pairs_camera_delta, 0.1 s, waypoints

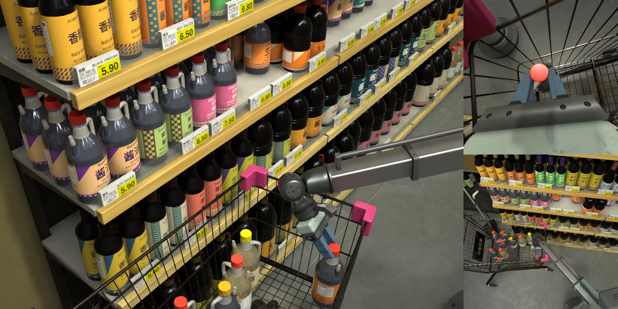R 276 265 1388, 53 82 24, -50 52 -69, 32. Camera 1708, 0 -80 -60

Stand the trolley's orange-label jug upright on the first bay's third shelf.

position x=+0 y=-4 z=-3 rotation rx=+0.1 ry=+0.0 rz=+0.0 grip=-31
